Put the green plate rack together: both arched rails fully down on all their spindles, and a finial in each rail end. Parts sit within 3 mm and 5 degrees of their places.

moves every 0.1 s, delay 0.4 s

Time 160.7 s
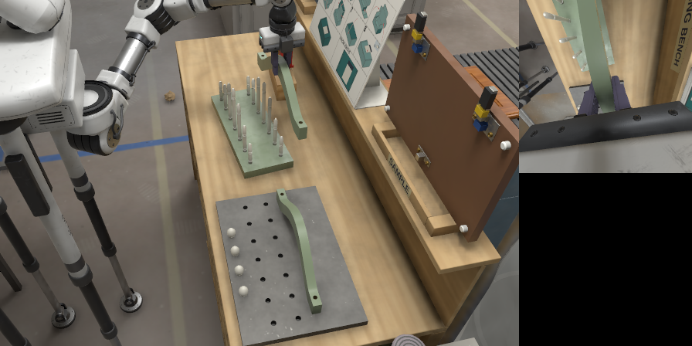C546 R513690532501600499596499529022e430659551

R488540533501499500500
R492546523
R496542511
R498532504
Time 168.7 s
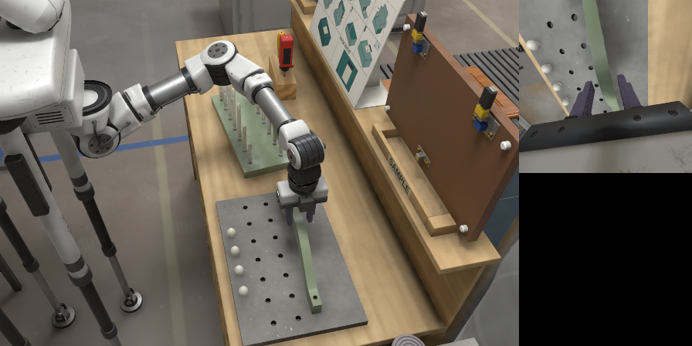C546 R524735435500600499598500520040e477673511

R500500500499500500460
hold
R500500500500500500500
hold
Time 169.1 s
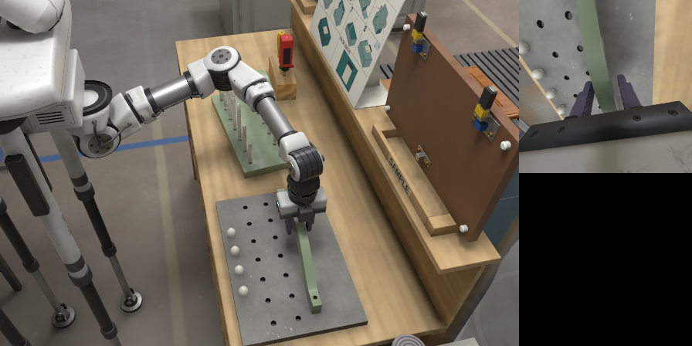C546 R524743435500600499598500520040e478677511

hold
hold
hold
hold
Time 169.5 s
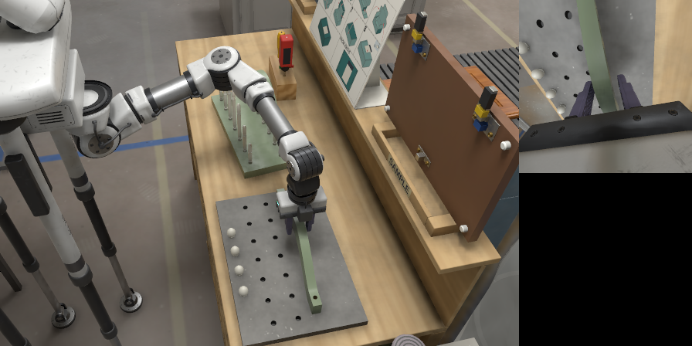C546 R524743435500600498598500520040e478677512

hold
hold
hold
hold
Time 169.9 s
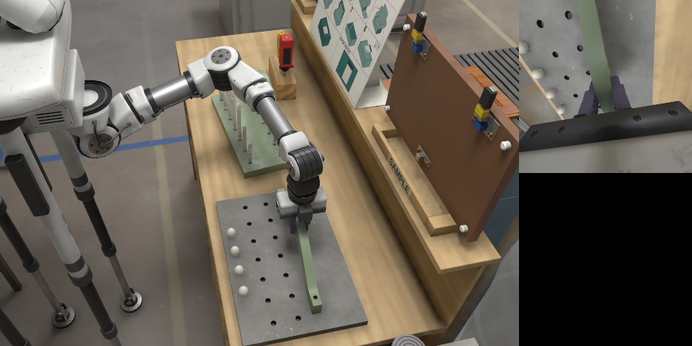C546 R524743435500600499598500520022e478677512

R499488502
R498475505
R495463515
R490459527500499500500
R487460537
R485464542500499500500e476494535
R484469545500499500500e474499537
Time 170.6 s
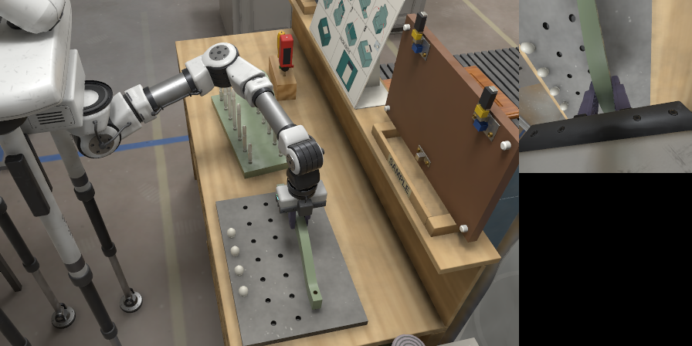C546 R524737436500600498598500520022e477675512

R483472547500498501500e471498536
R482473548500498501500
R482474548500498500500
R482475548
